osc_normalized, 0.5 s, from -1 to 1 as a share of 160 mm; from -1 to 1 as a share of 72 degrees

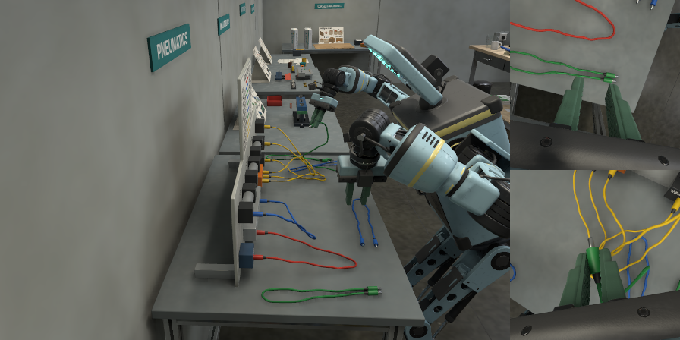R 457 -314 243, 39 33 -86, 65 -76 0, 12. L 407 416 278, 2 -25 -97, -100 -5 -1, 26. Base. Camera 595 1331 761, 6 -91 -40, -100 -6 -2

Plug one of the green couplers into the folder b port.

[0.442, 0.481, -0.179, 0.036, -0.058, -0.430, 1.00, 0.000, 0.000, 0.000, 0.000, 0.000, 0.000, 0.53, 0.000, 0.000, 0.000]
